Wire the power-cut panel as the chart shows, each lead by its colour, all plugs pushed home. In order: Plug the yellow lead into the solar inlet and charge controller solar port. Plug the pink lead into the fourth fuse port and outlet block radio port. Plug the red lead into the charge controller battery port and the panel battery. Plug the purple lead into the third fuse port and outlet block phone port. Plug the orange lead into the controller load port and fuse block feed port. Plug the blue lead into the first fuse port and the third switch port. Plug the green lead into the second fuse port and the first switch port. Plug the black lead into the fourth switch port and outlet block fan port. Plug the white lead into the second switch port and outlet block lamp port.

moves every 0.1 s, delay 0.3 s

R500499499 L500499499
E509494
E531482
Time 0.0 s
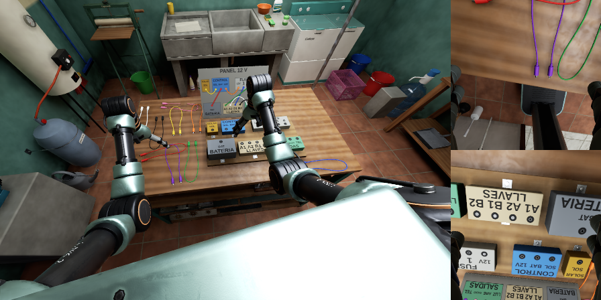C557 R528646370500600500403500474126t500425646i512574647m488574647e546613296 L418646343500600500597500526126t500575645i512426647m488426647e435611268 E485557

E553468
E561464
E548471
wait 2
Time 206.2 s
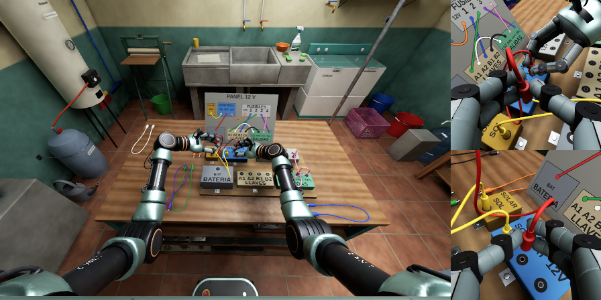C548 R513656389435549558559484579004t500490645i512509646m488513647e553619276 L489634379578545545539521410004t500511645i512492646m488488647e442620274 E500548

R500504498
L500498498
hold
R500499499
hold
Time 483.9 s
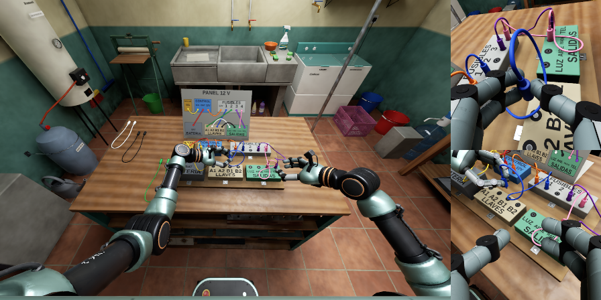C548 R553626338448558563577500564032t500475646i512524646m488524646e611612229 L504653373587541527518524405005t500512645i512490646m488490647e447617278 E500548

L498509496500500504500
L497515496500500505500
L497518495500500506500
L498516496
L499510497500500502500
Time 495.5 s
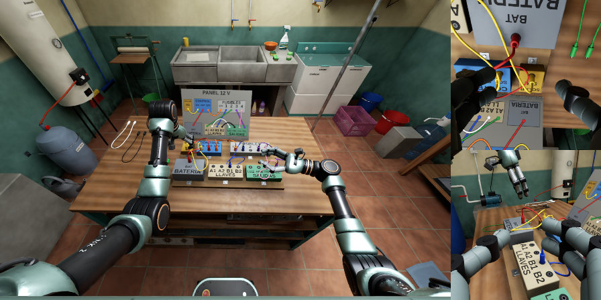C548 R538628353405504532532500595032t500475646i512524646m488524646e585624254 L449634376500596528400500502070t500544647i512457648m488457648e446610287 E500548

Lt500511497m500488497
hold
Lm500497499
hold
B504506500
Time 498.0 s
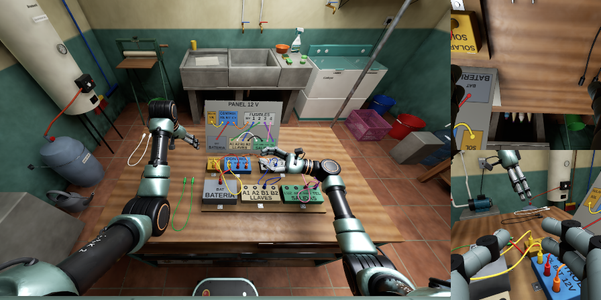C548 R538629353405504532532500595032t500475646i512524646m488524646e586624254 L449634376500596528400500502126t500575645i512427647m488426646e447610287 E500548

hold
L496513493496500500500t500493500i500505499m500506500
L493528486492500500500t500487500i500511499m500512500
L490542478488500500500t500488500i500511499m500512500
L488550474486500500500t500490500i500511500m500511500
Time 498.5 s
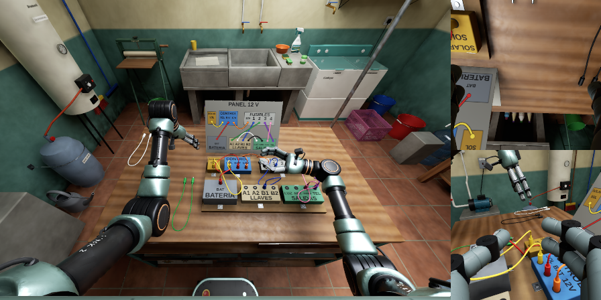C548 R538629353405504532532500595032t500475646i512524646m488524646e585624255 L449634376500596527400500502126t500575645i512427647m488426646e446610287 E500548

L489555474487500500500t500493500i500512500m500511500
L491553477489500500500t500495500i500512500m500511500
L493545482492500500500t500495500i500512500m500511500
L497530490t500494499i500512497m500511498
L499515496t500493500i500512493m500512494
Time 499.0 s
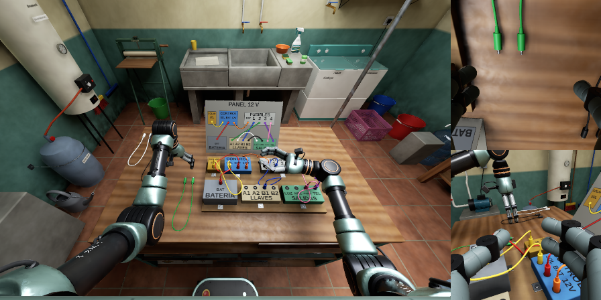C548 R538628353405504532532500595032t500475646i512524646m488524646e585624254 L443663363500600503400500502095t500558646i512446647m488446647e442615282 E500548

L500505498500500500500t500492500i500506497
Lt500491499i500504495m500506494
Lt500491495i500502497
Lt500491492
Lt500497501i500504498m500503499
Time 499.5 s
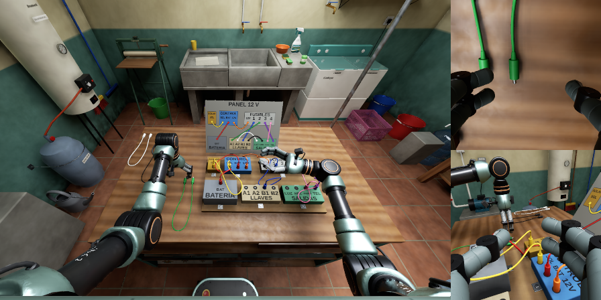C548 R538629353405504532532500595032t500475646i512524646m488524646e585624254 L443671360500600500400500502072t500550646i512460642m488461642e441616280 E500548

L499498499t500501500i500500499m500499499
Lt500498500i500501500m500501500
L499498499t500492497i500503499m500503499
Lt500498496i500499500m500499500
Lt500500497
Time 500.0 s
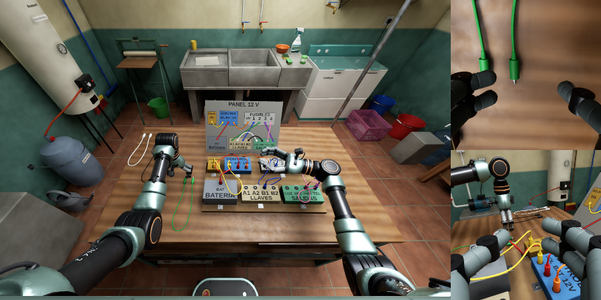C548 R538629353405504532532500595032t500475646i512524646m488524646e585624254 L443671360500600500400500502061t500542643i512464638m488463639e441616280 E500548

hold
L499506499500498500500
L499519497500495500500
L499527496500494500500
L499526497
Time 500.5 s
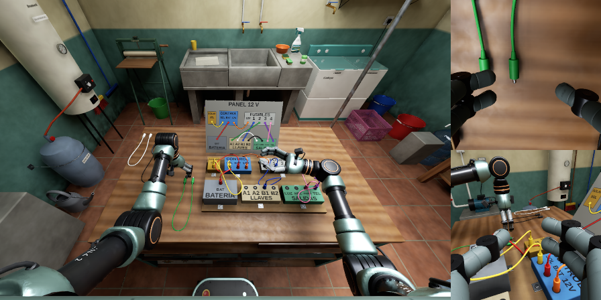C548 R538628353405504532532500595032t500475646i512524646m488524646e585624254 L442671360500600500400500502059t500538638i512463638m488463639e441616280 E500548

L501518499
L506508500
L511501500
L513499500
L510499499
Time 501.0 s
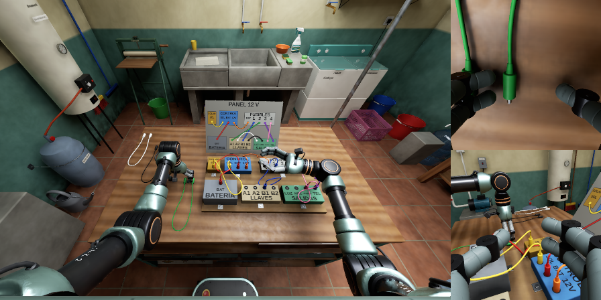C548 R538629353405504532532500595032t500475646i512524646m488524646e586624254 L443683360500600499400500496059t500539638i512463638m488462639e441616280 E500548

Li500499500
hold
L500499499t500498497i500503494m500504494
Lt500488491i500512492m500512492
Lt500489492
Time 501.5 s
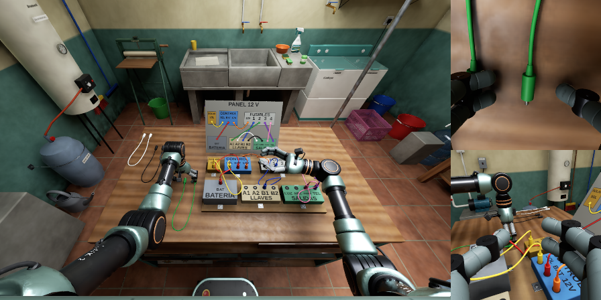C548 R538629353405504532532500595032t500475646i512524646m488524646e585624254 L447683360500600500400500496059t500539638i512463638m488462639e444616280 E500548

Li500511497m500511497
Lt500496498m500506499
Li500505500m500505500
Lt500498500
Lt500496501
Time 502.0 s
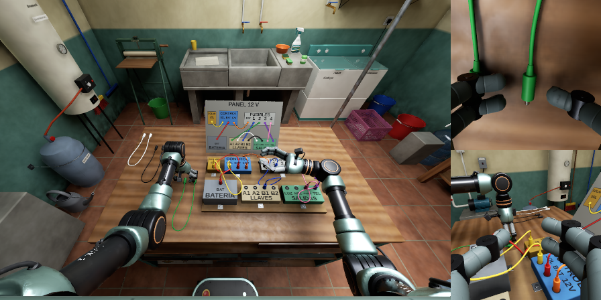C548 R538628353405504532532500595032t500475646i512524646m488524646e585624254 L447683360500600500400500496036t500528629i512475631m488475631e444616280 E500548

L499500499
L499503499t500497500
L498506498
L498507498
L498506499
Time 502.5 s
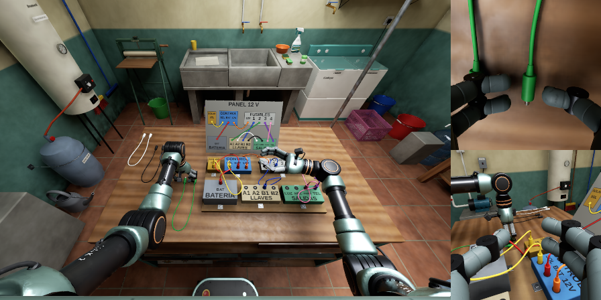C548 R538628353405504532532500595032t500475646i512524646m488524646e585624254 L447683360500600500400500496027t500523630i512479631m488478631e444616281 E500548

hold
hold
L500499499
Lt500496500i500505500m500505500
hold
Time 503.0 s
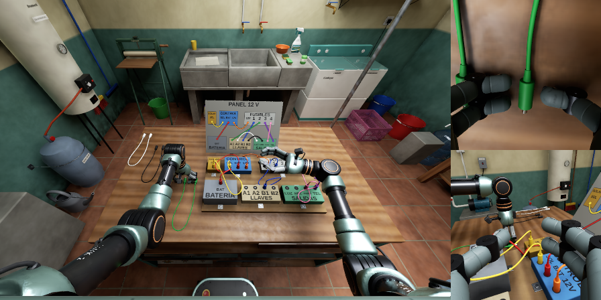C548 R538629353405504532532500595032t500475646i512524646m488524646e585624254 L447686360500600500400500496027t500522629i512479631m488479631e443615281 E500548

Li500505500m500505500
Lt500497500i500505500m500505500
Lt500497500i500505500m500505500
Lt500497500i500505500m500505500
Lt500496500i500505500m500505500
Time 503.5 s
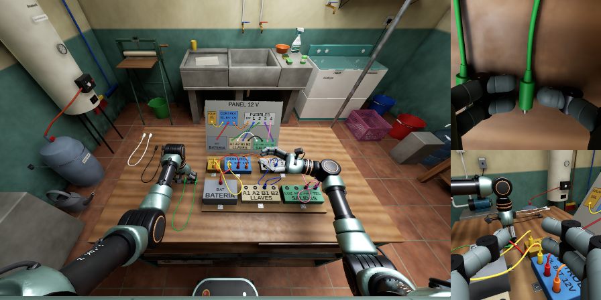C548 R538628353405504532532500595032t500475646i512524646m488524646e585624254 L447686360500600500400500496018t500519629i512484631m488483631e443616281 E500548

Lt500499500i500505500m500505500
Lt500498499i500502499m500502499
Lt500493495i500505496m500505496
Lt500488492i500509494m500509494
Lt500487491i500510494m500510494
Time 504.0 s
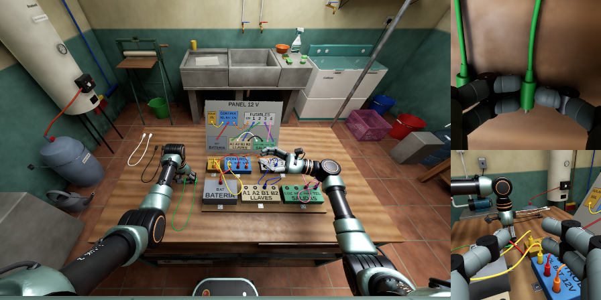C548 R538628353405504532532500595032t500475646i512524646m488524646e585624255 L447686360500600500400500496011t500516630i512489631m488489631e443616281 E500548

Lt500486492i500511494m500511494
Lt500487493m500511495
Li500511495
hold
hold
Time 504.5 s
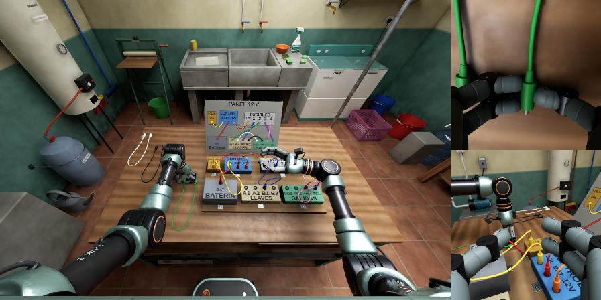C548 R538628353405504532532500595032t500475646i512524646m488524646e585624254 L447686360500600500400500496008t500515628i512490630m488490630e443616281 E500548

L500485505502500500500
R499498499 L500468511503500499500
R500497498 L502453515504502496500
R500497498 L503446516506504492500
R500497498 L504442517508507488500
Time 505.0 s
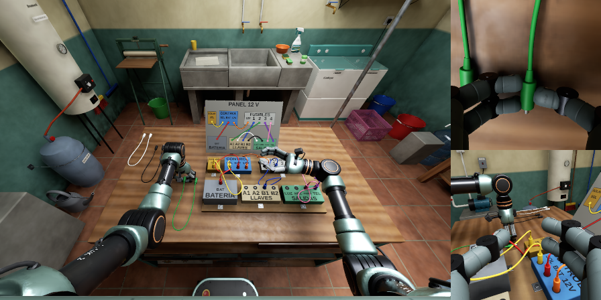C548 R538629353405504532532500595032t500475646i512524646m488524646e585624254 L447682362500600502400500496008t500515629i512490630m488490630e443616281 E500548

R499496498 L506441516510510485500
L508442513512514481500
R500497499 L510442509514518479500
R500497498 L510442506516520478500
R500497498 L510443502517520478500
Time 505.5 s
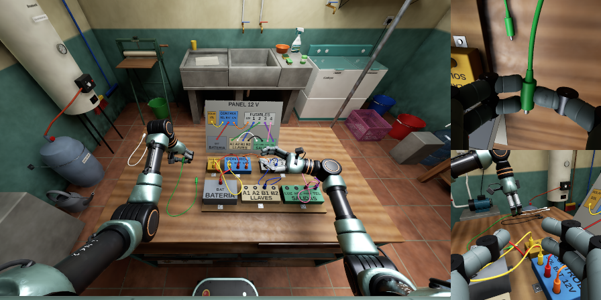C548 R538627352405504532532500595032t500475646i512524646m488524646e586624254 L451650372525595516404523513008t500515629i512490630m488490630e436613284 E500548

R500497498 L508442498519520477500
L506442494520520477500
R499497498 L503441490520519477500
R499497498 L501441487519517477500
R500497499 L497442485518514478500
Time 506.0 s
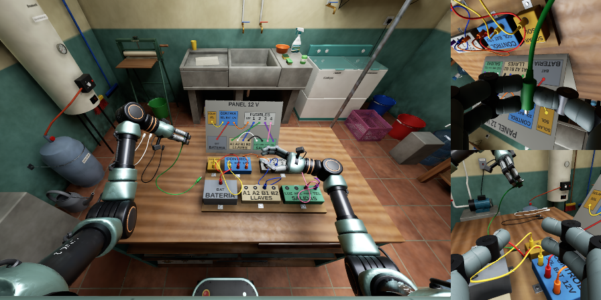C548 R538626352405504532532500595032t500475646i512524646m488524646e586624254 L457618373567569526431545557008t500515629i512490630m488490630e421610284 E500548

R500497499 L494442483518513478500
R500497498 L491443481517511478500
R500497498 L489446482515509479500
L489456485512507483500
R501498499 L492468489509505488500
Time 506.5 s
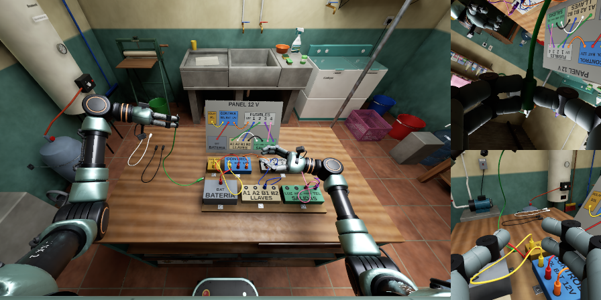C548 R538625352405504532532500595032t500475646i512524646m488524646e587624253 L456587365593529521468541585008t500515629i512490630m488490630e406606281 E500548

R501498499 L496474494
L499474498501501497500
L501474499
L501476499
L500477499
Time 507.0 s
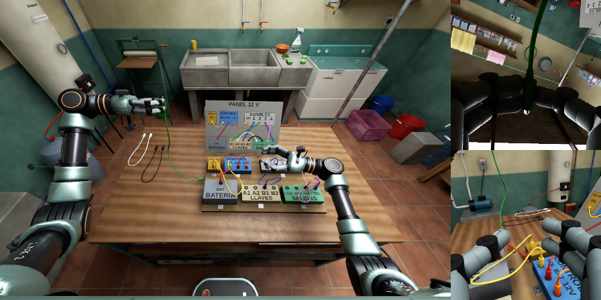C548 R538625352405504532532500595032t500475646i512524646m488524646e587623254 L453570360598510517481534592008t500515629i512490630m488490630e401603281 E500548

L500478498
L500478498
L500479498
L500478499
L503478499
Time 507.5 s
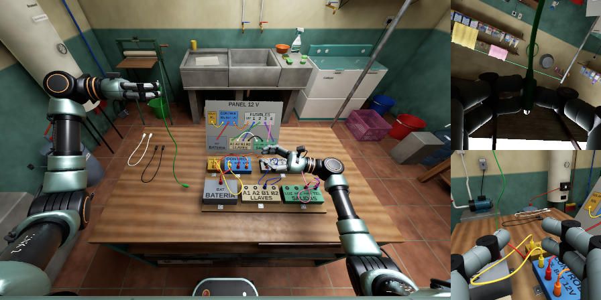C548 R538625352405504532532500595032t500475646i512524646m488524646e587623253 L453558360598509516482534592008t500515629i512490630m488490630e400598285 E500548

L516474500
L530471500
L538469501
L539468501
L538468500
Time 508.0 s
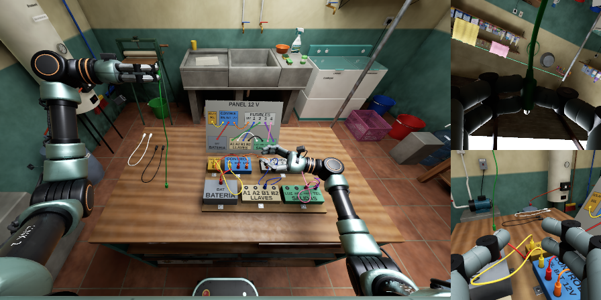C548 R538625352405504532532500595032t500475646i512524646m488524646e588623253 L457545360598509516482534592008t500515629i512490630m488490630e403593290 E500548

L538469500501499500500i500511493
L536470500
L536469500
L537469501
L537469501
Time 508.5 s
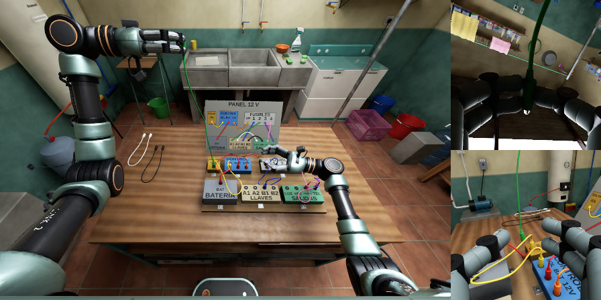C548 R538625352405504532532500595032t500475646i512524646m488524646e587623253 L477529361598509517482534592008t500515629i512490630m488490630e419587301 E500548

L536469501
L536469500
L536469500
L533471500
L520482499
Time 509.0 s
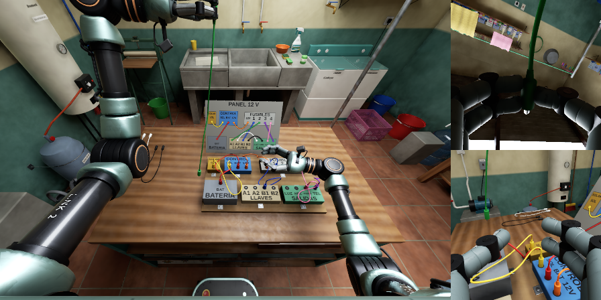C548 R538625352405504532532500595032t500475646i512524646m488524646e587623253 L497513363598509516482534592008t500515629i512490630m488490630e437576308 E500548

L507492499
hold
hold
hold
hold
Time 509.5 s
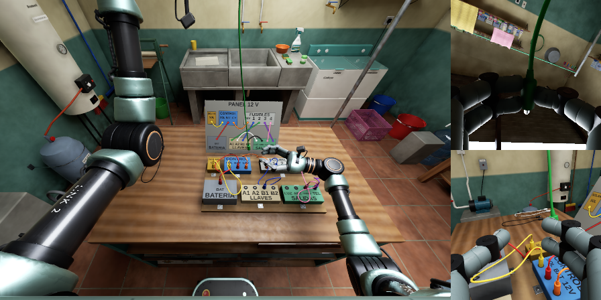C548 R538625352405504532532500595032t500475646i512524646m488524646e587623253 L509504363598509517481534592008t500515629i512490630m488490630e448566311 E500548

L499499497
hold
hold
hold
hold
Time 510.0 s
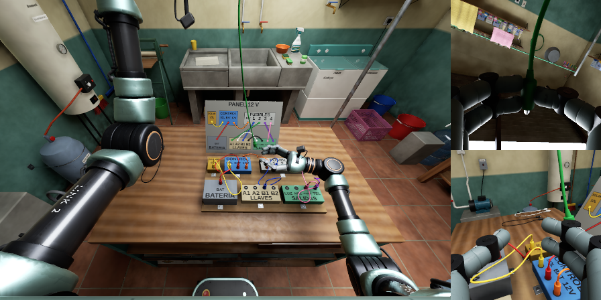C548 R538625352405504532532500595032t500475646i512524646m488524646e587623253 L508504363598509517481534592008t500515629i512490630m488490630e448566310 E500548

L499499498
hold
hold
hold
hold
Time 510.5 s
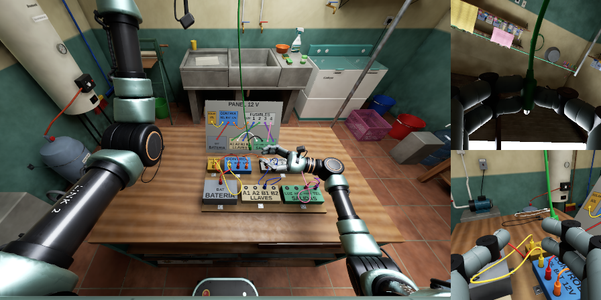C548 R538625352405504532532500595032t500475646i512524646m488524646e587623253 L508504363598509517481534592008t500515629i512490630m488490630e448566310 E500548

hold
hold
hold
hold
hold
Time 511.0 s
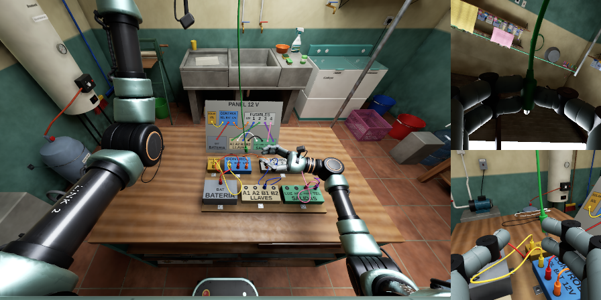C548 R538625352405504532532500595032t500475646i512524646m488524646e587623253 L508504363598509517481534592008t500515629i512490630m488490630e448566310 E500548

hold
hold
hold
hold
hold
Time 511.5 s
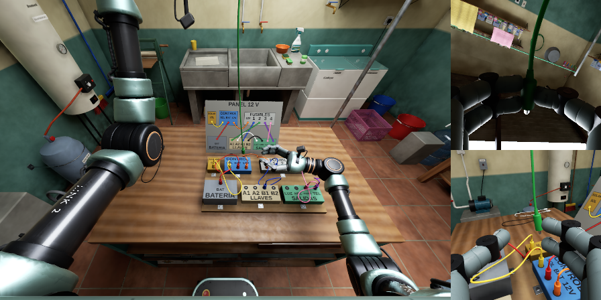C548 R538625352405504532532500595032t500475646i512524646m488524646e587623253 L508504363598509517481534592008t500515629i512490630m488490630e448566310 E500548

hold
hold
hold
hold
hold
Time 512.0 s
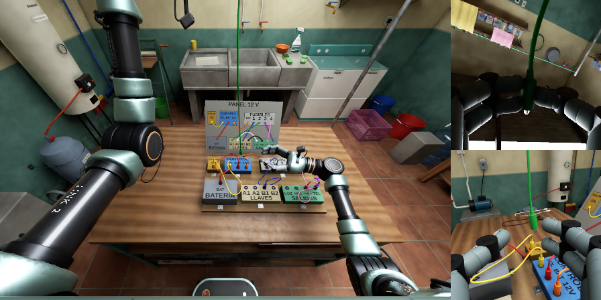C548 R538625352405504532532500595032t500475646i512524646m488524646e587623253 L508504363598509517481534592008t500515629i512490630m488490630e448566310 E500548

hold
hold
hold
hold
hold
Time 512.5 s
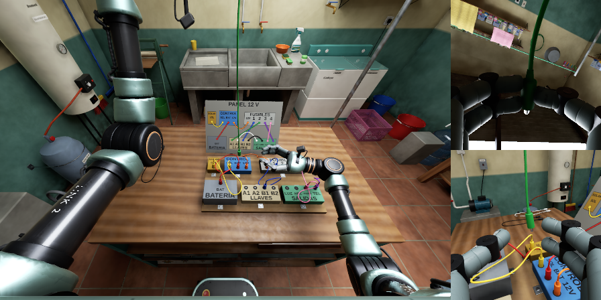C548 R538625352405504532532500595032t500475646i512524646m488524646e587623253 L508504363598509517481534592008t500515629i512490630m488490630e448566310 E500548

hold
hold
hold
hold
hold
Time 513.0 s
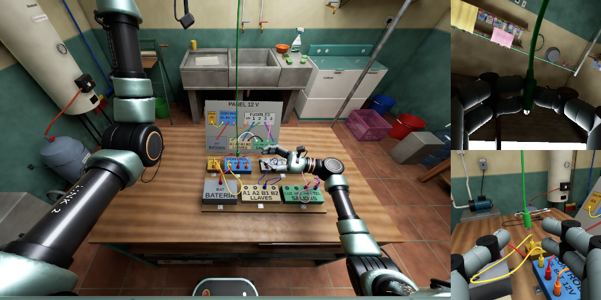C548 R538625352405504532532500595032t500475646i512524646m488524646e587623253 L508504363598509517481534592008t500515629i512490630m488490630e448566310 E500548

hold
hold
hold
hold
hold
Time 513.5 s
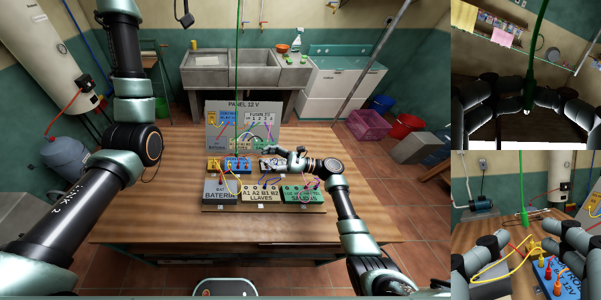C548 R538625352405504532532500595032t500475646i512524646m488524646e587623253 L508504363598509517481534592008t500515629i512490630m488490630e448566310 E500548

hold
hold
hold
hold
hold
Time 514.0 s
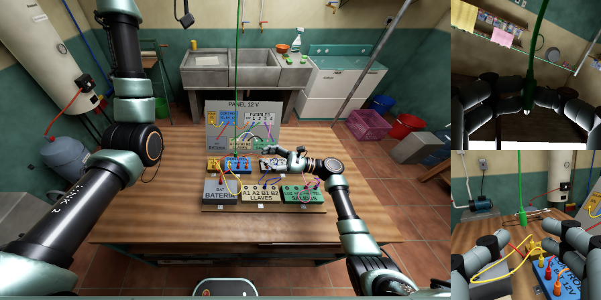C548 R538625352405504532532500595032t500475646i512524646m488524646e587623253 L508504363598509517481534592008t500515629i512490630m488490630e448566310 E500548

hold
hold
hold
hold
hold
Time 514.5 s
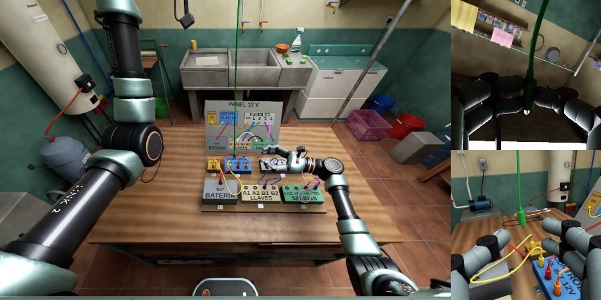C548 R538625352405504532532500595032t500475646i512524646m488524646e587623253 L508504363598509517481534592008t500515629i512490630m488490630e448566310 E500548

hold
hold
hold
hold
hold
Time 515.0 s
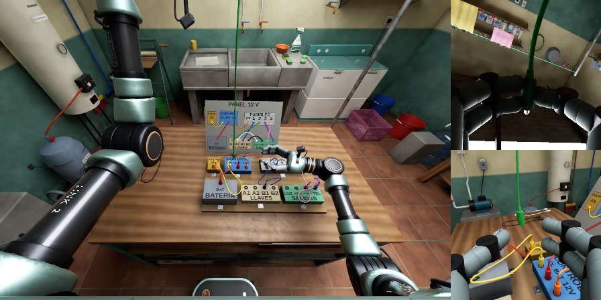C548 R538625352405504532532500595032t500475646i512524646m488524646e587623253 L508504363598509517481534592008t500515629i512490630m488490630e448566310 E500548

Li500510494m500511493
hold
R495499498500500498500
R482499498499498493500
R469499499498497486500
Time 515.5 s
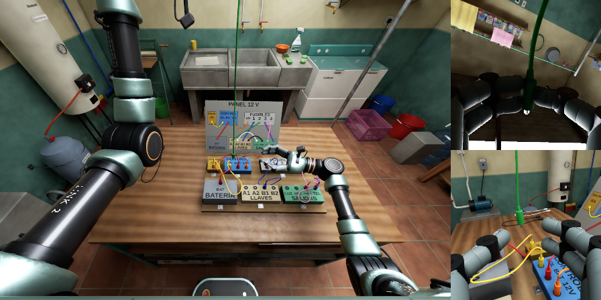C548 R538625352405504532532500595032t500475646i512524646m488524646e587623253 L508504363598509517481534592008t500515629i512490630m488490630e448566310 E500548

R457498505497499480500
R452498510498503478500
R462500510499503485500
R475502507499502492500
R488502503
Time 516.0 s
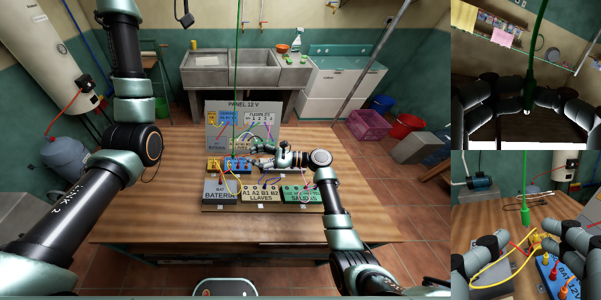C548 R521625354409529530530495595032t500475646i512524646m488524646e573626258 L508504363598509517481534592008t500515629i512490630m488490630e448566310 E500548

hold
hold
hold
hold
hold
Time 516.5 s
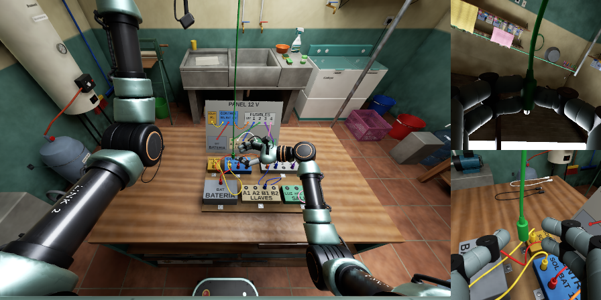C548 R515626356412536532532494595032t500475646i512524646m488524646e565626260 L508504363598509517481534592008t500515629i512490630m488490630e448566310 E500548

hold
hold
hold
hold
hold
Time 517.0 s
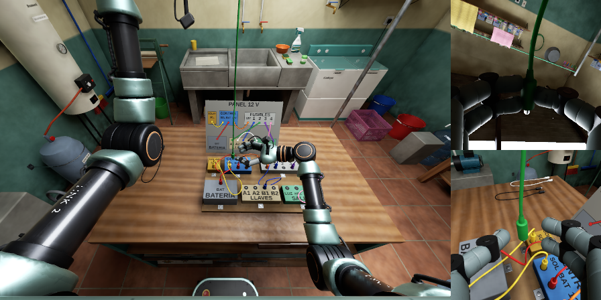C548 R515626356412536532532494595032t500475646i512524646m488524646e566626260 L508504363598509517481534592008t500515629i512490630m488490630e448566310 E500548

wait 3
R488503501500500499500t500502500i500498500m500498500
R478507503t500503499
R482505503500501499500t500507498i500496499m500496499
Rt500505500i500496500m500495500
R499499499i500496500
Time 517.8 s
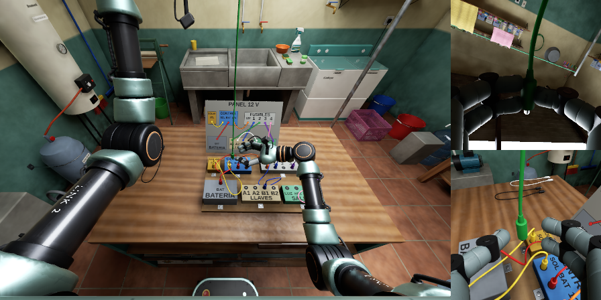C548 R513627356412536532532494595032t500475646i512524646m488524646e563627261 L508504363598509517481534592008t500515629i512490630m488490630e448566310 E500548

R501499498t500502501i500497501m500496501
Rt500504500i500496500m500496500
Rt500505500i500496500m500495500
Rt500505500i500495500m500495500
Rt500504500i500495500m500495500
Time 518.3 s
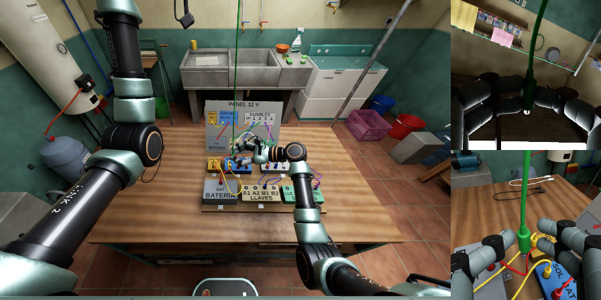C548 R508629357413537532532494594021t500481645i512519646m488518646e559627261 L508504363598509517481534592008t500515629i512490630m488490630e448566310 E500548

Rt500505500i500495500m500495500
Rt500505500i500495500m500495500
Rt500499500i500495500m500499500
Rt500504498i500497499m500496498
Rt500508496i500495497m500493497
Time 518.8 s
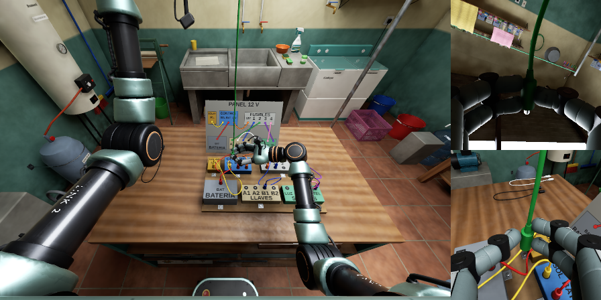C548 R509629357413537532532494594009t500487646i512513647m488512647e559627261 L508504363598509517481534592008t500515629i512490630m488490630e448566310 E500548

Rt500513494i500494496m500492496
Ri500494497
Ri500493497m500491496
Rt500510496
hold
